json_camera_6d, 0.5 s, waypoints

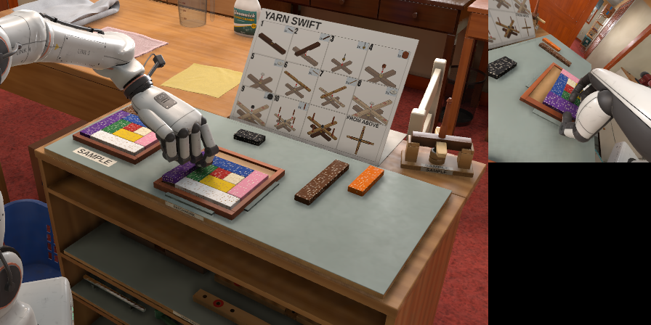R -116 9 1269, 15 87 48, 82 17 -55, 16, tips 24 39 155, 26 89 157, 9 64 89, -14 61 80, -31 60 72. Base. Camera 1563, 1 -85 -52
{"arm": {"position": [-0.116, 0.009, 1.269], "rotation": [0.561, -0.470, 0.681, 0.815, 0.169, -0.554], "gripper": 0.016, "thumb": [0.024, 0.039, 0.155], "index": [0.026, 0.089, 0.157], "middle": [0.009, 0.064, 0.089], "ring": [-0.014, 0.061, 0.080], "little": [-0.031, 0.060, 0.072]}, "base": [0.000, 0.000, 0.000]}

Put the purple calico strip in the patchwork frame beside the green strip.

{"arm": {"position": [-0.117, 0.012, 1.268], "rotation": [0.562, -0.470, 0.681, 0.814, 0.166, -0.556], "gripper": 0.001, "thumb": [0.026, 0.046, 0.152], "index": [0.026, 0.084, 0.155], "middle": [0.009, 0.064, 0.089], "ring": [-0.014, 0.061, 0.080], "little": [-0.030, 0.060, 0.072]}, "base": [0.000, 0.000, 0.000]}
